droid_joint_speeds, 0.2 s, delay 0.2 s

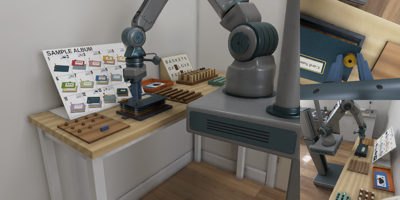R joints 21 38 51 127 -52 38 -132, 428 138 81, 1 -1 -100, -34 94 -1, 25. Torso joints 510. Base. Camera -169 797 338, 60 -74 -29, -78 -62 -4

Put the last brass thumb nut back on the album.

[-0.07, 0.05, -0.08, -0.01, -0.07, -0.04, 0.06, 0.87, 0.000, 0.000, 0.000, 0.00]
